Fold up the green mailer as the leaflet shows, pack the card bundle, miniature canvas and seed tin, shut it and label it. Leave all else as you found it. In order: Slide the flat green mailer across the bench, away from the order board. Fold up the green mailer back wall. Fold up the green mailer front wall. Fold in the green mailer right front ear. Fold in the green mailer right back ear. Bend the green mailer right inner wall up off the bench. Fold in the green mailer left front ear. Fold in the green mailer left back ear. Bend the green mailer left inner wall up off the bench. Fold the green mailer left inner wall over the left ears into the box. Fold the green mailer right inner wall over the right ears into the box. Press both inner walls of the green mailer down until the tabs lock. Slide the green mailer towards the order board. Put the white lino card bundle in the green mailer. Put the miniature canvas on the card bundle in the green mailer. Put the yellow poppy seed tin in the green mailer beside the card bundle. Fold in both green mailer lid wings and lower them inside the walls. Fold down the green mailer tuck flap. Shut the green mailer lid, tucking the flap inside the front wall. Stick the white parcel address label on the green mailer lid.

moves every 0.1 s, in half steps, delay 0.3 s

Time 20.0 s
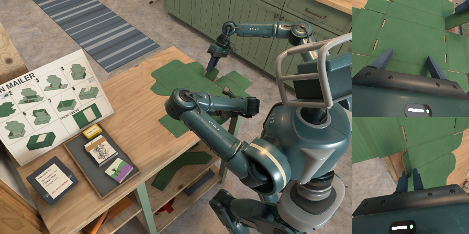C550 R541723508462587467434450444010e633667502 L544728454451566558576500565090e504663400

hold
hold
R500502500500500500493
hold
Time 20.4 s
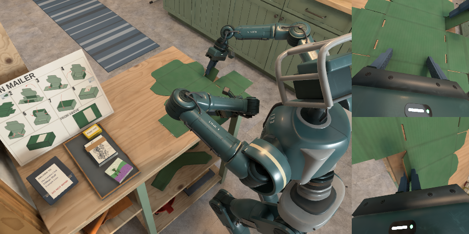C550 R540726507462587467435450443006e631668502 L544728453451566558576500565090e504663400

R500502502500500498500
hold
hold
hold
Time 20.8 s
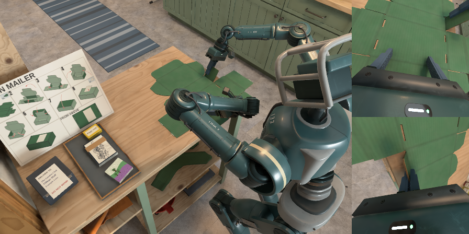C550 R539726507462586467435450443002e631668502 L544728453451566558576500565090e504663400

R504498502506498514507
R506490500513496532500
R510486498515492548500
R512484496513486554507
R514484494511476558500
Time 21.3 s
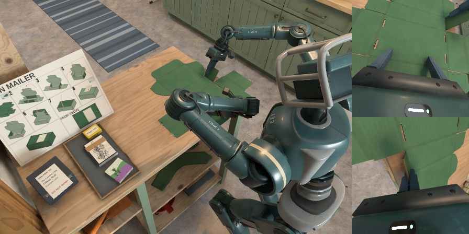C550 R540726507459586468436448443002e633668503 L543728453451566558576500565090e504663400

R516482490513468560507
R518484488517460560507
R520486484523452556507
R518490480529444551507
